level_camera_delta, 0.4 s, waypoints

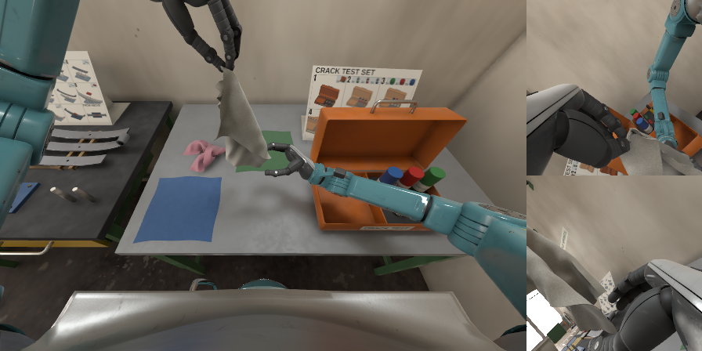R 7 373 314, -95 -8 -30, -28 -18 94, 50, tips 15 15 124, 21 79 125, 4 79 125. L -66 127 325, 34 94 -3, -94 34 8, 0, tips 18 -43 123, 22 -57 125, 4 -53 124. Base. Head 0 54. Camera 1399, 0 81 58, 100 0 0

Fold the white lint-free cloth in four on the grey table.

R486498496500500500501t500500500i500500500m500500500 L500501499500500500501t501481491i498517493m500506497 B500499500
